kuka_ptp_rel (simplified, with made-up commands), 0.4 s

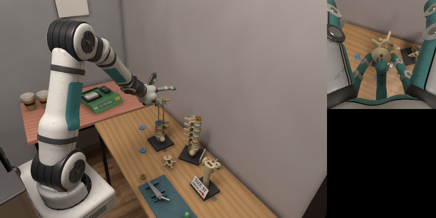R joints -25 21 118 -106 16 -95, 659 207 306, 73 5 -68, -51 -62 -60, 92, tips 0 -113 134, 103 -33 136, 17 23 154, 12 -17 93, -27 -9 154. Torso joints 733. Base. Camera -75 -541 963, 60 57 -56, 70 -72 1

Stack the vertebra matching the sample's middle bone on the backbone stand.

PTP_REL {A1 0.05, A2 1.57, A3 -0.16, A4 -6.19, A5 0.65, A6 5.99}
GRIP(77.1)
